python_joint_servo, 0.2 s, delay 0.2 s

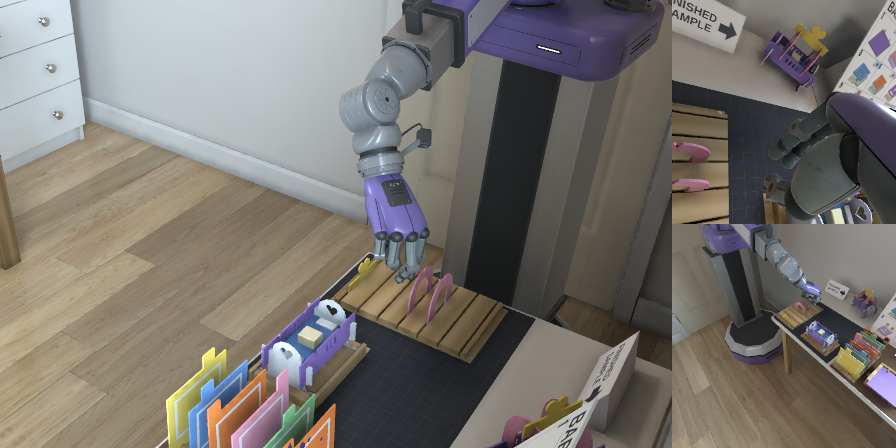R joints -2 71 56 38 -55 -76, 605 120 834, 2 -1 -100, 51 86 0, 13, tips 15 34 121, 24 62 122, 6 62 122, -9 31 77, -18 32 69. Torso joints 705. Camera 1427 553 1494, -70 -47 -54, -58 81 5
arm.servo_j([-0.034, 1.247, 0.056, 0.660, -0.962, -1.321])
arm.gripper.move(0.013)
arm.move_thumb(0.015, 0.034, 0.121)
arm.move_index(0.024, 0.062, 0.122)
arm.move_middle(0.006, 0.062, 0.122)
arm.move_ring(-0.009, 0.031, 0.077)
arm.move_little(-0.018, 0.032, 0.069)
torso.move(0.705)

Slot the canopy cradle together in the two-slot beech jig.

arm.servo_j([-0.072, 1.210, 0.051, 0.690, -1.240, -1.737])
arm.move_thumb(0.015, 0.033, 0.122)
arm.move_index(0.024, 0.062, 0.124)
arm.move_middle(0.006, 0.063, 0.123)
arm.move_ring(-0.009, 0.031, 0.078)
arm.move_little(-0.018, 0.032, 0.070)
